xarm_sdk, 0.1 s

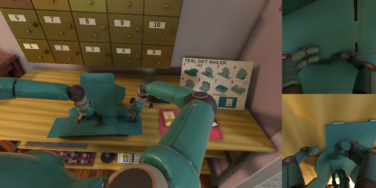R 558 -185 14, -2 31 -95, -100 -7 0, 46, tips 0 -32 129, 12 31 131, -12 31 131. L 514 34 4, 13 -7 -99, 26 97 -3, 45, tips 0 31 129, 12 -31 130, -12 -31 131. Base. Camera 28 -230 651, 75 0 -66, 3 -100 4
right.set_servo_cartesian([558.4, -185.0, 13.5, 180.0, 18.4, -86.1])
right.set_gripper_position(310)
right.move_thumb(0.0, -32.3, 129.4)
right.move_index(11.5, 30.8, 130.8)
right.move_middle(-11.5, 30.7, 130.7)
left.set_servo_cartesian([513.8, 34.2, 3.7, -178.0, 8.1, 165.3])
left.set_gripper_position(306)
left.move_thumb(0.0, 31.4, 129.5)
left.move_index(11.5, -31.0, 130.3)
left.move_middle(-11.5, -31.2, 130.6)
base.move(0.0, 0.0, 0.0)

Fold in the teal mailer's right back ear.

right.set_servo_cartesian([562.8, -180.7, 12.6, 180.2, 19.8, -85.5])
right.set_gripper_position(309)
right.move_thumb(0.0, -32.4, 130.0)
right.move_index(11.5, 30.5, 130.4)
right.move_middle(-11.5, 30.9, 130.7)
left.set_servo_cartesian([511.6, 35.9, -5.6, -178.6, 8.0, 165.1])
left.set_gripper_position(358)
left.move_thumb(0.0, 34.7, 131.1)
left.move_index(11.5, -41.9, 135.3)
left.move_middle(-11.5, -30.5, 130.8)
